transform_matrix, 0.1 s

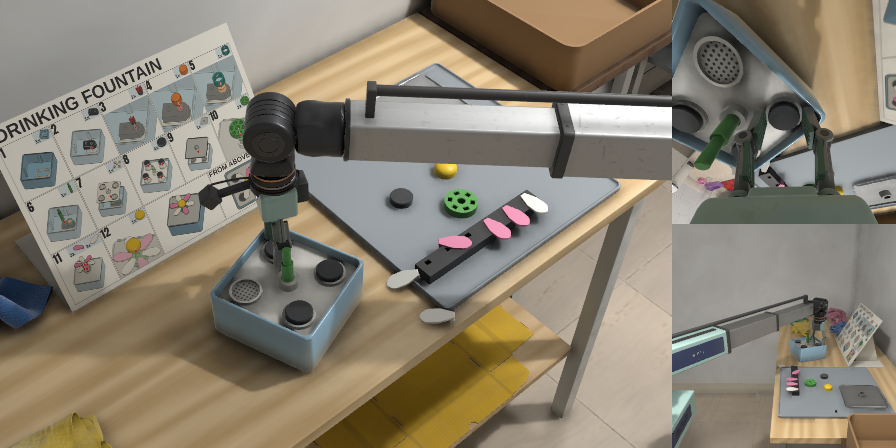R 781 -638 91, 0 0 -100, -40 -91 0, 45. Base. Camera 1320 125 1109, -45 -52 -72, -76 65 0
matrix: 0.915 -0.404 0.002 0.781 -0.404 -0.915 0.002 -0.638 0.000 -0.003 -1.000 0.091; gripper: 0.045
base: 0.000 0.000 0.000

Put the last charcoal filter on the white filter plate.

matrix: 0.915 -0.404 0.001 0.779 -0.404 -0.915 0.004 -0.638 -0.001 -0.004 -1.000 0.111
